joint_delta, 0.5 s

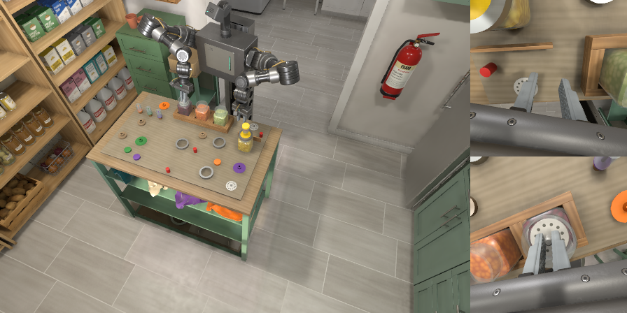R joints 128 8 -114 127 -60 7 26, 440 -79 142, 26 0 -97, 0 -100 0, 11. L joints 130 46 -125 137 -67 15 -12, 388 307 115, 0 0 -100, -12 -99 0, 32. Torso joints 685. Base. Camera 1414 881 1341, -51 -31 -80, -51 86 -1

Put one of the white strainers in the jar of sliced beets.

R498499499500500498500515 L499500500501500499502500 B500500500
